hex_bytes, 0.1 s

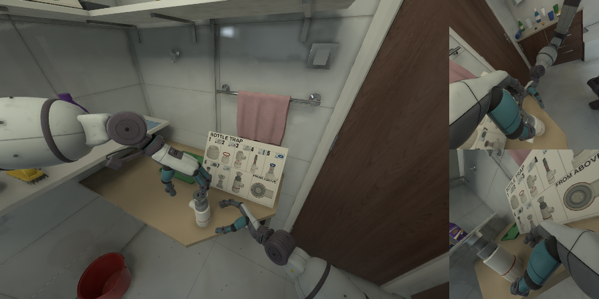R -14 611 370, -95 29 10, 10 0 99, 100, tips 21 -2 153, 30 118 155, 6 118 155. L -121 389 323, 1 100 -1, -100 1 -5, 75, tips 21 -11 153, 34 -106 155, 9 -106 155. Base. Camera 657, 0 57 82, 100 0 0

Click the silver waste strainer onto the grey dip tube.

done
